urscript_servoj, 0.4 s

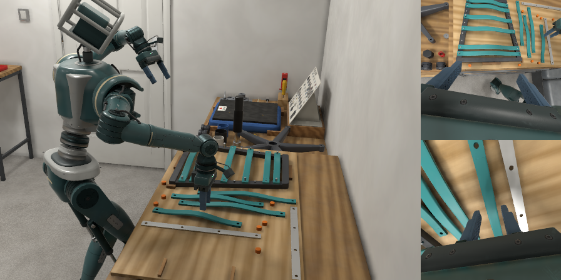R joints 81 124 -99 111 -91 72 39, 167 -582 878, 0 0 -100, -79 -62 0, 40. L joints 109 30 -71 125 -82 72 -136, 323 -36 1161, 26 -54 -80, -86 -51 7, 110. Torso joints 380. Base. Camera -603 -1615 1641, 56 74 -38, 80 -60 3
servoj([1.4054, 2.1664, -1.7304, 1.9402, -1.5948, 1.2623, 0.6765]) # right
rq_move(162) # right
servoj([1.9097, 0.5150, -1.2442, 2.1808, -1.4243, 1.2631, -2.3658]) # left
rq_move(0) # left
set_torso([0.380])
set_base([0.000, 0.000, 0.0000])

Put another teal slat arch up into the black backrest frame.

servoj([1.4058, 2.1927, -1.8668, 2.0100, -1.6705, 1.1415, 0.7304]) # right
servoj([1.9069, 0.5162, -1.2471, 2.1840, -1.4287, 1.2606, -2.3643]) # left
set_torso([0.381])
set_base([0.000, 0.000, 0.0001])
